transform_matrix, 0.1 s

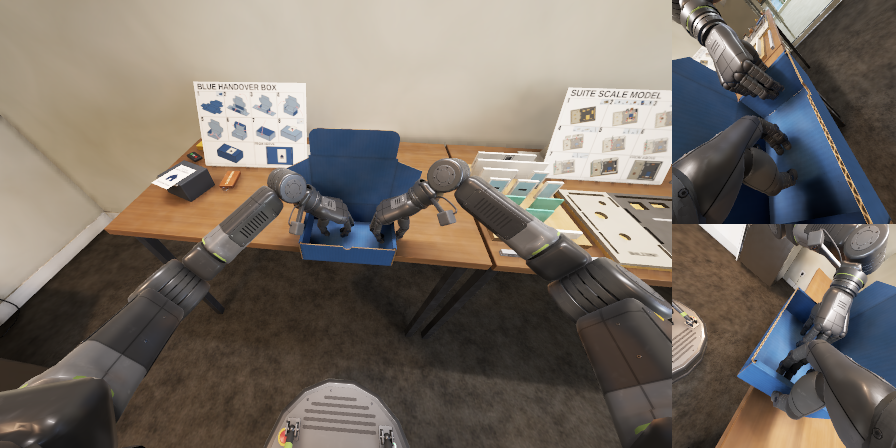R 510 -109 845, 0 -5 -100, 3 100 -5, 19, tips 15 28 124, 24 62 125, 6 62 125, -10 41 62, -21 40 56. L 542 38 819, 15 1 -99, -15 99 -2, 29, tips 15 -25 124, 24 -69 125, 6 -69 126, -10 -41 66, -21 -40 59. Base. Head 4 43. Camera 120 5 1326, 67 5 -74, 6 -100 -1
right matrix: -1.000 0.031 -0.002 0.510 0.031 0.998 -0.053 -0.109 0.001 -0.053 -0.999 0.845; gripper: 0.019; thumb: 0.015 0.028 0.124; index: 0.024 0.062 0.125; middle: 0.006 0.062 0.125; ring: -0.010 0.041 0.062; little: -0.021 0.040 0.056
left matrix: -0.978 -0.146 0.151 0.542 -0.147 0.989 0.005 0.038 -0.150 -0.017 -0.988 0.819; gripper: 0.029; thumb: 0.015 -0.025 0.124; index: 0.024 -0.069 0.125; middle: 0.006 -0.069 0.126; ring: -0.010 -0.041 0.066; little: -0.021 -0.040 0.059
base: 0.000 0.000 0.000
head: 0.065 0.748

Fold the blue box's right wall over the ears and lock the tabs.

right matrix: -1.000 0.014 0.002 0.511 0.014 1.000 0.000 -0.113 -0.002 0.000 -1.000 0.845; gripper: 0.003; thumb: 0.016 0.042 0.121; index: 0.023 0.058 0.124; middle: 0.006 0.056 0.123; ring: -0.011 0.041 0.061
left matrix: -0.978 -0.147 0.150 0.542 -0.148 0.989 0.006 0.038 -0.149 -0.016 -0.989 0.817; gripper: 0.031; thumb: 0.015 -0.024 0.125; index: 0.024 -0.071 0.125; ring: -0.010 -0.040 0.066; little: -0.021 -0.039 0.060
